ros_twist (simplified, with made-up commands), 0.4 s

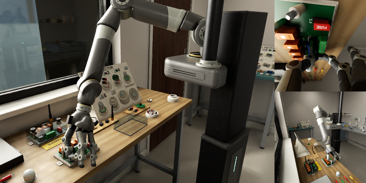R 237 591 41, -18 44 -88, -97 -24 8, 7, tips 0 -16 174, 30 95 176, 0 15 178, -30 94 176. Base. Camera -462 858 550, 71 -62 -32, -66 -75 1

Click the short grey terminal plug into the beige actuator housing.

twist: {linear: {x: 0.000, y: 0.000, z: 0.000}, angular: {x: -0.01, y: 0.00, z: -0.02}}
gripper: {position: 0.003}
thumb: {thumb_x: 0.000, thumb_y: -0.080, thumb_z: 0.042}
index: {index_x: 0.000, index_y: 0.000, index_z: 0.000}
middle: {middle_x: 0.000, middle_y: 0.122, middle_z: 0.083}
ring: {ring_x: 0.000, ring_y: 0.000, ring_z: 0.000}
cmd_vel: {linear: {x: 0.000, y: 0.000}, angular: {z: 0.000}}
